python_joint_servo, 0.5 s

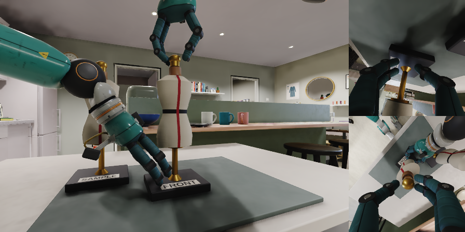R joints 138 61 -73 84 -65 110 -170, 505 -145 306, -1 1 -100, 65 76 0, 30, tips 0 -24 145, 12 23 146, -12 23 146. L joints 119 44 -91 96 -72 41 83, 503 -100 47, 1 -58 -82, 97 20 -13, 31, tips 0 25 145, 12 -24 147, -12 -24 147. Torso joints 374. Base. Head -19 0. Camera 179 -29 170, 95 -33 0, -33 -95 0
right.servo_j([2.405, 1.071, -1.267, 1.474, -1.136, 1.917, -2.961])
right.gripper.move(0.030)
right.move_thumb(0.000, -0.024, 0.145)
right.move_index(0.012, 0.023, 0.146)
right.move_middle(-0.012, 0.023, 0.146)
left.servo_j([2.081, 0.776, -1.595, 1.672, -1.250, 0.712, 1.446])
left.gripper.move(0.031)
left.move_thumb(0.000, 0.025, 0.145)
left.move_index(0.012, -0.024, 0.147)
left.move_middle(-0.012, -0.024, 0.147)
torso.move(0.374)
base.move(0.000, 0.000, 0.000)
head.move(-0.332, 0.003)

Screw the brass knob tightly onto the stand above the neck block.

right.servo_j([2.405, 1.069, -1.266, 1.470, -1.139, 1.918, -2.968])
right.gripper.move(0.022)
right.move_thumb(0.000, -0.021, 0.145)
right.move_index(0.012, 0.019, 0.146)
right.move_middle(-0.012, 0.019, 0.146)
left.servo_j([2.075, 0.772, -1.596, 1.662, -1.245, 0.717, 1.438])
left.gripper.move(0.039)
left.move_thumb(0.000, 0.033, 0.147)
